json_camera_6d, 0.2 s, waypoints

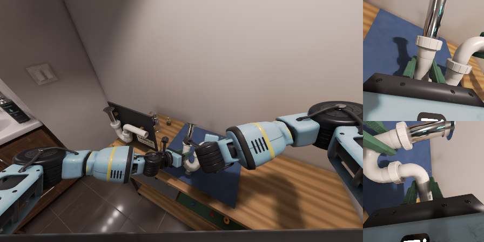R 125 112 547, 22 5 97, 19 -98 1, 30. L 25 162 628, 68 -3 73, 73 15 -67, 35. Base. Camera 1447, 0 -77 -64
{"right": {"position": [0.125, 0.112, 0.547], "rotation": [-0.957, -0.185, 0.222, 0.193, -0.981, 0.011], "gripper": 0.030}, "left": {"position": [0.025, 0.162, 0.628], "rotation": [0.086, -0.988, -0.126, 0.725, 0.149, -0.672], "gripper": 0.035}, "base": [0.000, 0.000, 0.000]}

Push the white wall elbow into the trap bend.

{"right": {"position": [0.123, 0.121, 0.547], "rotation": [-0.960, -0.173, 0.219, 0.184, -0.983, 0.030], "gripper": 0.000}, "left": {"position": [0.026, 0.158, 0.627], "rotation": [0.074, -0.989, -0.128, 0.728, 0.141, -0.670], "gripper": 0.025}, "base": [0.000, 0.000, 0.000]}
